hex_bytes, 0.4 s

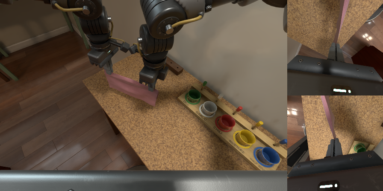R 31 420 320, 0 100 0, 45 0 89, 2. L -142 422 408, 0 100 0, -46 0 -89, 2. Base. Head 0 56. Camera 1439, 0 83 56, 100 0 0

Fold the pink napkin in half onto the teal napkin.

6787B77D37EC7F45F3F509AE9D37D08007FE5D2F3E800800800800800
